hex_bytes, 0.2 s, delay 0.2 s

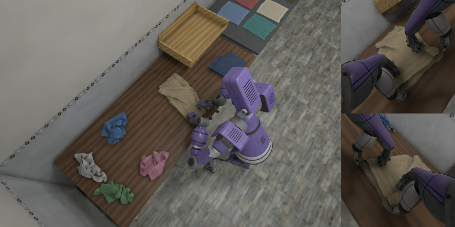R 302 1551 737, 1 100 0, -95 1 31, 52, tips 15 13 124, 21 80 125, 4 81 125, -13 81 122. L 216 1554 638, 1 100 -1, 53 -1 -85, 52, tips 15 -13 124, 21 -80 125, 4 -81 125, -12 -81 122. Base. Camera 1583, 2 91 41, 100 -2 0

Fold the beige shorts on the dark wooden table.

8017F980E80080080074680080080080080080080080080080080080080480581381A7F57FA747800800800800800800800800800800800800800800800
